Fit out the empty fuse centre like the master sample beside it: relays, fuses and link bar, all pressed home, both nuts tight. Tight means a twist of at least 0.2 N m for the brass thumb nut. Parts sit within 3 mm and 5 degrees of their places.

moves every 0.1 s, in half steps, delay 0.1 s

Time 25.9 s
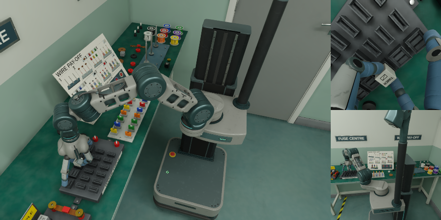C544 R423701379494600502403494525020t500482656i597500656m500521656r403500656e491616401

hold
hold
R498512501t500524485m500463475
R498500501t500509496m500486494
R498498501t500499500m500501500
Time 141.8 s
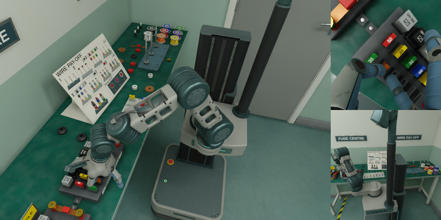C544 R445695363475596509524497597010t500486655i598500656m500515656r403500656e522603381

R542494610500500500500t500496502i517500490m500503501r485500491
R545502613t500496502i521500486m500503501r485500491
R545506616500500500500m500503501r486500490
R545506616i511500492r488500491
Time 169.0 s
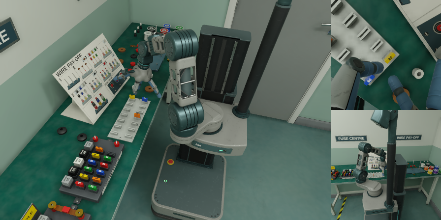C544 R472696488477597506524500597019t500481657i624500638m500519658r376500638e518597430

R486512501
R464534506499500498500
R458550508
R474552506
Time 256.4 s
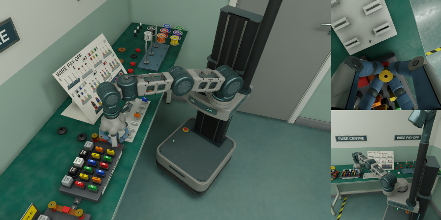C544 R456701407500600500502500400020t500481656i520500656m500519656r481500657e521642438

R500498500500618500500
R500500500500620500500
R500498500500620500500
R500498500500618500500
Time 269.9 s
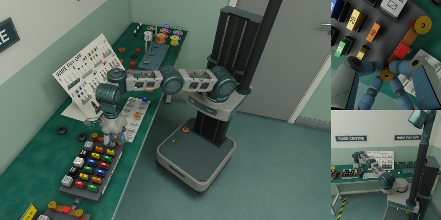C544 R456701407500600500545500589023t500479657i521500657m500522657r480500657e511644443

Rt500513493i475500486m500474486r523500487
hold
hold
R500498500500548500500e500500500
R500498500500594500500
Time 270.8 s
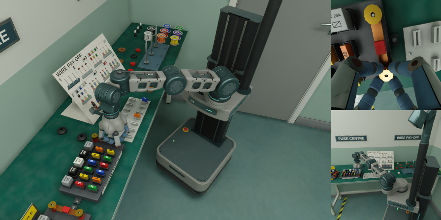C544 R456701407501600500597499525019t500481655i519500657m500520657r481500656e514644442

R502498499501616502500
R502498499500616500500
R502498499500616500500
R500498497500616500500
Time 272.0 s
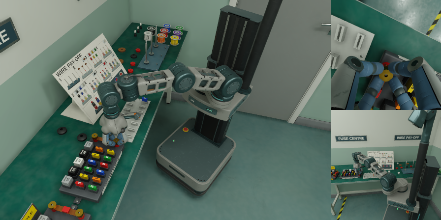C544 R456701407500600500435500424019t500481655i519500657m500519657r481500656e521637438

R500498497500616500500
R500498497500616500500
R499498498500616500500
R499498498498616501500e501488504
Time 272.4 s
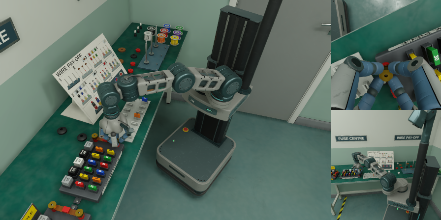C544 R456701407500600500400500498019t500481655i519500657m500519657r481500656e521637438

R499498498498616501500
R499498498500616500500
R499498498500616500500e497504497
R500498500500616500500
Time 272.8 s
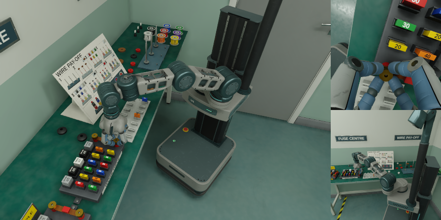C544 R456701407500600500432500573019t500481655i519500657m500519657r481500656e521635438

R500498500498616501500
R500498500500608500500t500508496i482500490m500481490r517500491
R500496500500568500500t500503499i494500497m500493497r506500497
R500494500500520500500t500499500i501500500m500501500r499500500
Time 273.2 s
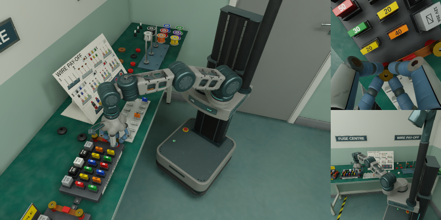C544 R456701407500600500503500600020t500481655i519500657m500520657r481500656e521636438

R500488500500460500500t500497500i503500500m500503500r497500500e503504500
R500486500500412500500
R500490500500390500500
R500498500500388500500i502500500m500502500r498500500e501496502
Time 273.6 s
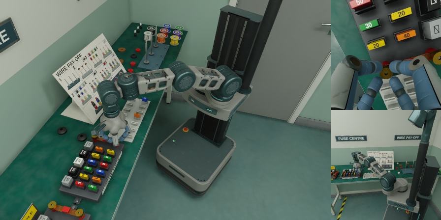C544 R456699407500600500468500595026t500478655i522500657m500523657r478500656e521636438

R500500500500388500500t500498501i503500500
R500500500500386500500t500497501m500502500r497500501e498500501
R500500500500386500500t500497502m500502500
R500500500500386500500i501500501
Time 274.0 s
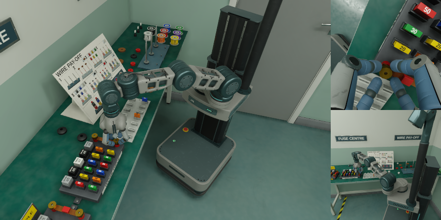C544 R456699407500600500409500541030t500476656i525500657m500525657r476500657e521635438

R500500500500388500500t500499501e497504500
R500500500502388499500
R500500500500388500500
R500500500500386500500
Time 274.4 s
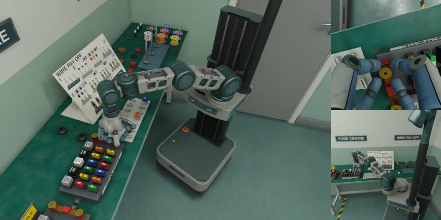C544 R456699407500600500408500461032t500475658i526500658m500526657r475500657e521635438

R500500503500386500500
R500500500500388500500r499500500
R500500500500388500500
R500500500501388502500
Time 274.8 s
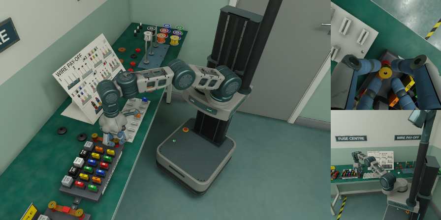C544 R456699407500600500465500406032t500475658i526500658m500526657r475500657e521634439

R502500499501386502500
R502500499500386500500e500500500
R500500500500388500500
R498500501500388500500
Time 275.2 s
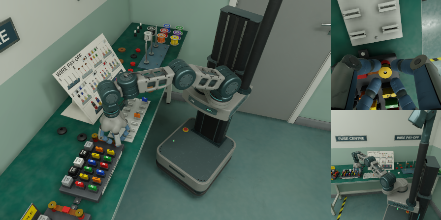C544 R456699407500600500545500411032t500475658i526500658m500526657r474500657e521634438

R500498500500386500500
R500500500500386500500
R500500500501388502500
R500500500501394502500
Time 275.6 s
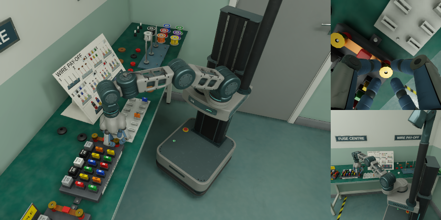C544 R456699407500600500596500472032t500475658i526500658m500526657r474500657e521633438

R500500500500422500500e500498500
R498500501500454500500
R500500500500470500500
R502500499500474500500
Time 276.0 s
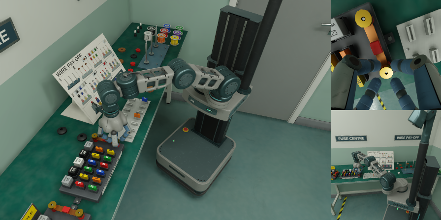C544 R456699407500600500598500521032t500475658i526500658m500526657r474500657e521633438

R497498497500476500500
R499498498500476500500
R501500502500474500500
R503502503500474500500
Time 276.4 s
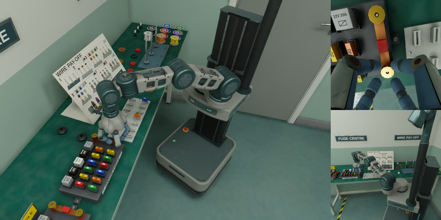C544 R456699406501600500592500539032t500475658i526500658m500526657r474500657e521633438

R503502503501462502500
R498500501500430500500
R498504501500418500500
R498510501499448498500
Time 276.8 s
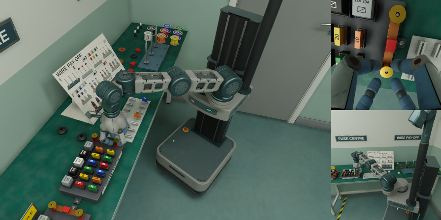C544 R456699407499600501571500571032t500475658i526500658m500526657r474500657e518644440

R500514500499482498500t500505500i494500500m500495500r504500500
R502510499e490502503
Rt500505500i494500500r504500500e490500503
Rt500503500i499500499m500496500r504500500
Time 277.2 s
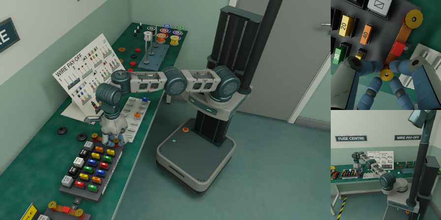C544 R456701407500600500559500581025t500479658i522500658m500522657r477500657e515645442

Rt500504498i493500497m500494498r505500498
Rt500508496i486500493m500488494r511500495
Rt500508495i484500492m500487493r512500494
Rt500507496i486500493r510500494
Rt500507496i486500493m500487493r511500494
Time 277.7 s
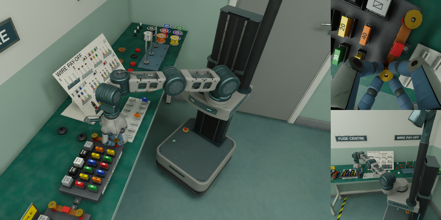C544 R456701407500600500559500580020t500481656i520500657m500520657r480500656e514645442

Rt500509496i483500492m500485492r513500493
Ri483500491m500484492r514500493
R500498500500504500500t500510496
R502498499500538500500e500496500
R503498500500582500500
R503498500500608500500t500511494i480500489m500482490r516500491
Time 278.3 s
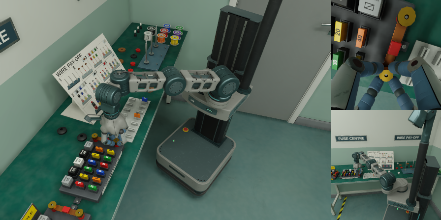C544 R456701407500600500573500568020t500481657i519500657m500520657r481500656e514645442

R503498500500616500500t500513493i478500488m500479489r518500490
R502498499500616500500t500515492i476500486m500477487r521500489
R502498499500616500500
R502498499500616500500
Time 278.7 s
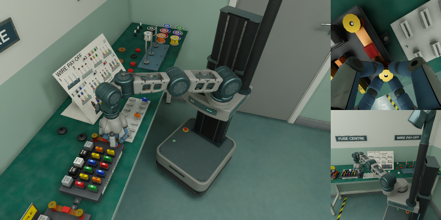C544 R456701407500600500600500492019t500481656i519500657m500520656r481500656e517645441

R503498497500618500500
R503498497500618500500
R503498497501616502500
R502498499502616499500
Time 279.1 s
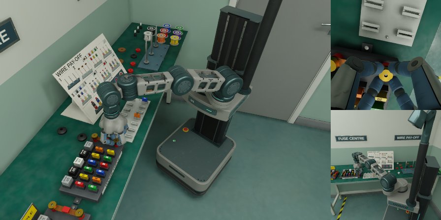C544 R456701407500600499560500420019t500481656i519500657m500520656r481500656e521642439

R502498499500616500500
R502498499500616500500e501456504
R502498499500616500500
R502498499500616500500
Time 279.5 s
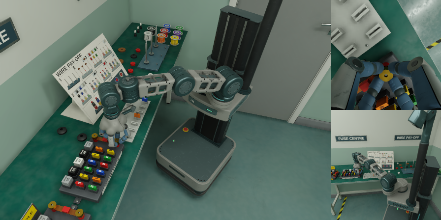C544 R456701407500600500480500402019t500481656i519500657m500520656r481500656e521641437

R502498499500616500500
R502498499498616501500
R502498499498616501500
R502498499500616500500
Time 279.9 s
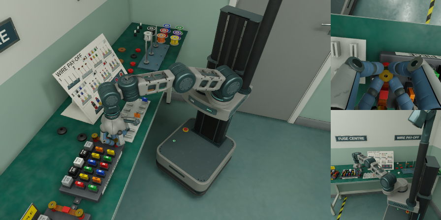C544 R456701407500600500414500449019t500482656i519500657m500520656r481500656e522637438

R502498499499616498500
R500498500499616498500e497508505
R500498500500616500500
R500500500500616500500
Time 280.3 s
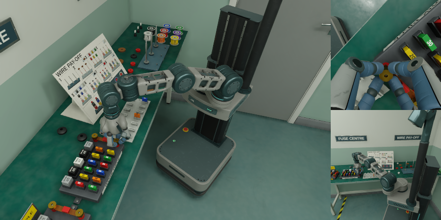C544 R456701407500600500405500530019t500482656i519500657m500520656r481500656e521638438

R500498500500616500500e498504501
R500498500500616500500e503490503
R500498500500618500500
R502498499500618500500
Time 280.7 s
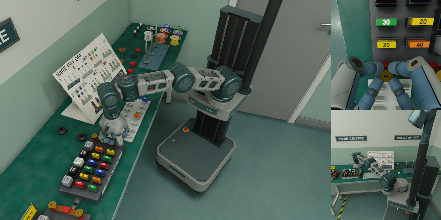C544 R456701407500600500459500591019t500482656i519500657m500520656r481500656e521637438

R502498499500614500500t500512494i480500489m500480489r518500490
R503496500500578500500t500505498i491500496m500491496r508500496
Rt500499500i501500500m500501500r499500500
R503490500500470500500t500497500i503500500m500503500r497500500
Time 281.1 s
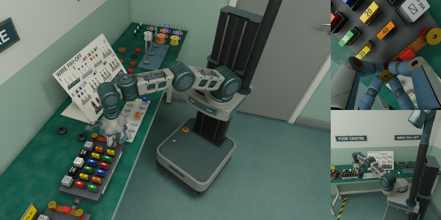C544 R456701407500600500524500597020t500481657i520500657m500520657r481500656e521636438

R500486500500420500500t500497500m500503500r497500500e503496500
R500488500500392500500i501500499e502500499
R500498500500386500500i501500499e503500500
R500502500500388500500t500498500i502500500m500501500r498500500
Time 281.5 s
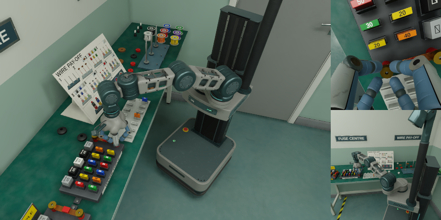C544 R456699407500600500467500595027t500478657i523500657m500523657r478500656e521635438

R498500501500388500500r498500501e501498502
R498498501500386500500t500498501i502500501m500502501r498500501
R500500500500386500500t500498501e497500500
R500500500500388500500
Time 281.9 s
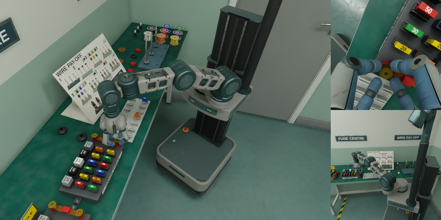C544 R456699407500600500409500541030t500476657i525500657m500524657r476500657e521634438

R500500500500388500500r499500500e497502500
R500498500500388500500
R500500500500386500500
R500502500500386500500
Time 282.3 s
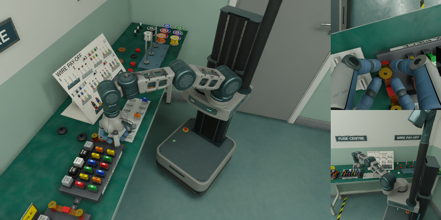C544 R456699407500600500408500462032t500475658i525500657m500525658r475500657e521634438

R500500500500388500500
R501500502500388500500
R500498500501386502500
R500500500501386502500e501504494
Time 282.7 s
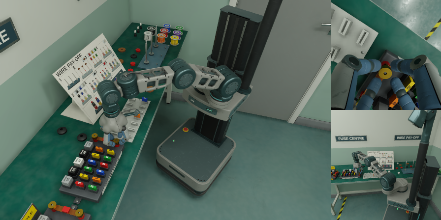C544 R456699407500600499465500406032t500475658i525500658m500525658r475500657e521633439

R502500499500388500500
R500500500500388500500
R498498501500388500500
R500500500501386502500
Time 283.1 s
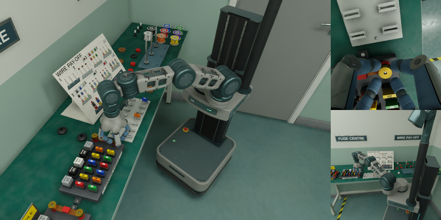C544 R456699407500600500545500411032t500475658i525500658m500525658r475500657e521633439

R500500500501386502500e505502496
R500500500500388500500
R500500500500390500500
R500500500500414500500
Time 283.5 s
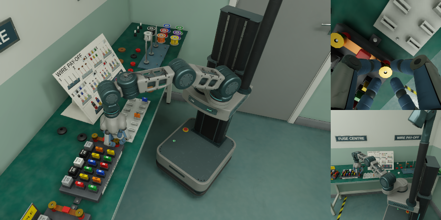C544 R456699407500600500596500471032t500475658i525500658m500525658r475500657e521633438

R500500500500448500500
R500500500500468500500e500504500
R498500501500472500500
R500498500500474500500
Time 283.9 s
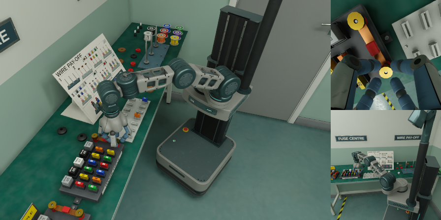C544 R456700407500600500600500510032t500475658i525500658m500525658r475500657e521632438

R500498500500474500500
R500500500500474500500e502512499
R499500498500472500500
R500502500500450500500
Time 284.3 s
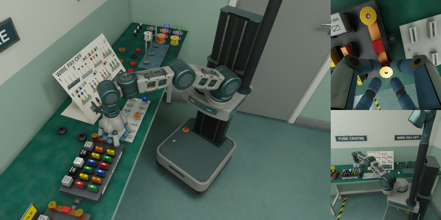C544 R456699407500600500596500529032t500475658i525500658m500525658r475500657e521633438

R500502500500418500500
R502508506501424502500
R500512503500462500500t500501500i499500500m500498500
R501514502499490498500t500505500i495500500m500494500r504500500
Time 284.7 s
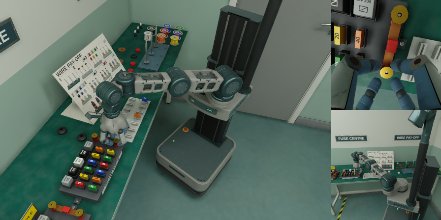C544 R456700407499600501572500569032t500475658i525500658m500525658r475500657e518645440

Re489498506
Rt500505500i495500500
Rt500501499i498500499m500499499
R500500500t500505497i492500496m500491496r506500497
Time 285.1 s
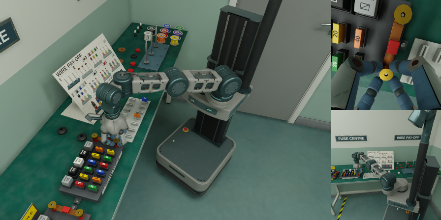C544 R456701407500600500571500570023t500479658i522500658m500521658r478500657e516646441

Rt500509495i485500492m500485492r512500494
Rt500511495i483500492m500483492r514500493
Ri483500491m500482491r513500493
hold
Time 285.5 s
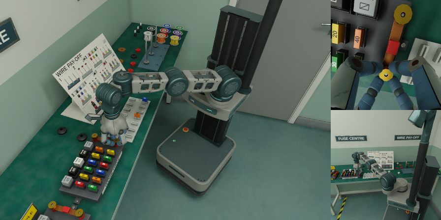C544 R456701407500600500571500570020t500480656i520500657m500519657r481500656e516645442

Rt500510495
Ri483500492
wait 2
R500498500500548500500
R500498500500594500500e507500497
R500498500500614500500t500511495i482500491m500481490r514500493
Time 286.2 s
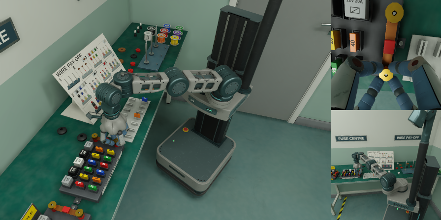C544 R456701407500600500585500552020t500480656i520500657m500519657r481500655e517645441

R500498500500616500500t500513494i480500489m500479488r516500491
R500498500500616500500t500514493i477500488m500477487r519500490
R500498500500614500500t500515493i476500487m500475486r520500489
R500498500500612500500
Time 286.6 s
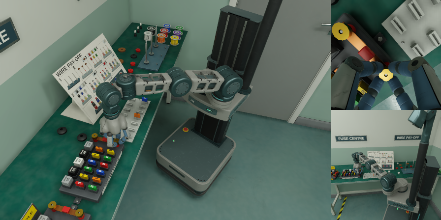C544 R456702407500600500596500472019t500481656i520500657m500519657r481500655e519644440

R500498500501612502500m500476486e514452489
R500498500501612502500
R500498500500614500500
R502498499500616500500
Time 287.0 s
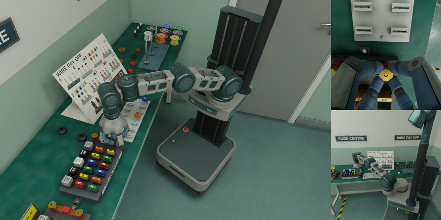C544 R456702407500600500545500411019t500481657i520500657m500519657r481500655e521637438

R502498499500616500500
R502498499500614500500
R502498499500614500500
R502498499500616500500
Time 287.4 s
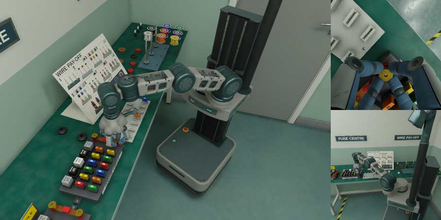C544 R456702407500600500464500407019t500481657i520500657m500519657r481500655e521637438

R502498499500616500500
R502498499500616500500
R502498499498616501500
R502498499498616501500
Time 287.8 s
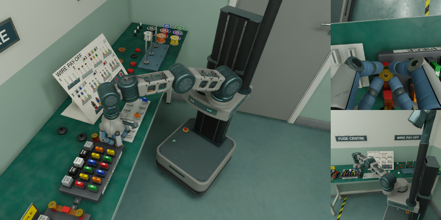C544 R456702407500600500407500464020t500480657i520500657m500519657r481500656e521638438

R502498499500614500500
R500500500500462500500
hold
hold
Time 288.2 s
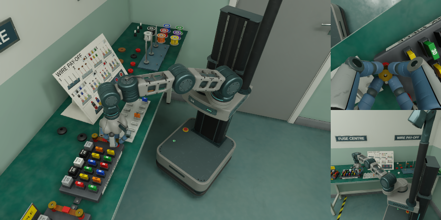C544 R456701407500600500401500487019t500481657i518500657m500519657r480500656e521638438

hold
Rt500515492i479500488r522500488
R501500502502506499500
R501500502502520499500
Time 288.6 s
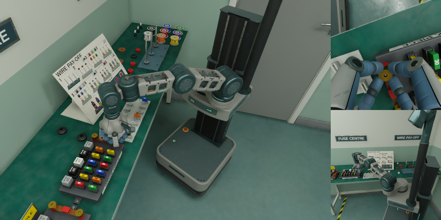C544 R456701407499600500402499479019t500481657i519500657m500519657r480500656e522638438

R501500502502532499500e497488503
R501500502500538500500m499475485r523500487
R501500502500538500500
R501500502500538500500
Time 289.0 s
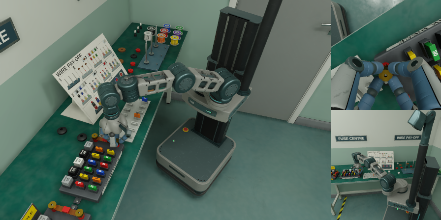C544 R456701407500600501400500502019t500481656i519500657m500519657r480500656e521637438

R501500502500534500500e499496498
Ri478500487m499475485
Rm499474485
Rm499474485r523500486
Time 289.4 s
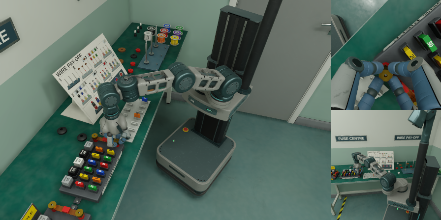C544 R456702407500600501402500518019t500481656i519500657m500519657r480500656e521636437

Rm499474485
Rt500512494i482500490m499479489r519500490
Rt500505498i493500497m499492496r507500497
R501498502t500499500i501500500m500501500r499500500
Rt500497500i503500500m500503500r497500500
Rt500497500m500503500r497500500
hold
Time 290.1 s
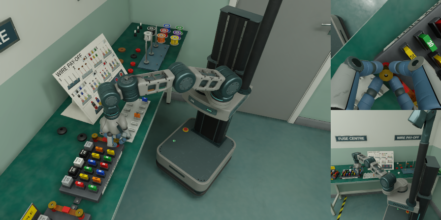C544 R456701407500600501402500519024t500479657i521500657m500522658r479500656e521636438

Rr500500499
Rr501500500
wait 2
R499494498t500496500i505500500m500505500r496500501
R501460494500492500500t500483500i518500500m500517500r483500501
R501424489499478498500t500471501i529500501m500528500r470500501
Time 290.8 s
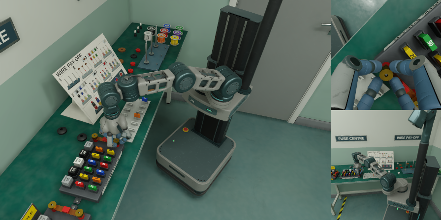C544 R456701407500600501402500520029t500476657i523500657m500524657r477500656e521636438

R506404472499446498500t500464501i537500501m500536500r462500501
R509408454500414500500t500469500i532500500m500532500r467500500
R512416444500400500500
R511422447499404498500i511500499e483412495
